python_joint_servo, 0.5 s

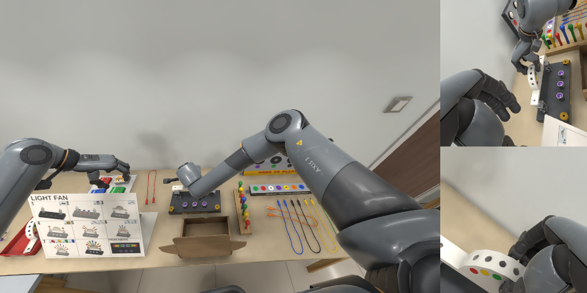R joints 90 23 -118 93 45 -57 123, 574 47 164, -1 0 -100, 99 -12 -1, 19, tips 16 29 123, 25 65 124, 6 65 124, -14 43 56. L joints 9 56 5 117 86 -85 -30, 499 303 339, -1 -1 -100, -50 87 0, 44, tips 16 -17 123, 26 -77 124, 6 -77 125, -13 -40 66. Torso joints 820. Base. Camera 133 -14 782, 73 -13 -67, -17 -99 0
right.servo_j([1.574, 0.401, -2.062, 1.619, 0.783, -0.993, 2.143])
right.gripper.move(0.019)
right.move_thumb(0.016, 0.029, 0.123)
right.move_index(0.025, 0.065, 0.124)
right.move_middle(0.006, 0.065, 0.124)
right.move_ring(-0.014, 0.043, 0.056)
left.servo_j([0.157, 0.985, 0.084, 2.049, 1.493, -1.489, -0.532])
left.gripper.move(0.044)
left.move_thumb(0.016, -0.017, 0.123)
left.move_index(0.026, -0.077, 0.124)
left.move_middle(0.006, -0.077, 0.125)
left.move_ring(-0.013, -0.040, 0.066)
torso.move(0.820)
base.move(0.000, 0.000, 0.000)

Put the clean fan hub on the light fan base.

right.servo_j([1.550, 0.401, -2.067, 1.613, 0.755, -0.991, 2.166])
right.gripper.move(0.005)
right.move_thumb(0.022, 0.067, 0.105)
right.move_index(0.023, 0.044, 0.116)
right.move_middle(0.006, 0.046, 0.114)
left.move_middle(0.006, -0.078, 0.125)
left.move_ring(-0.013, -0.040, 0.067)
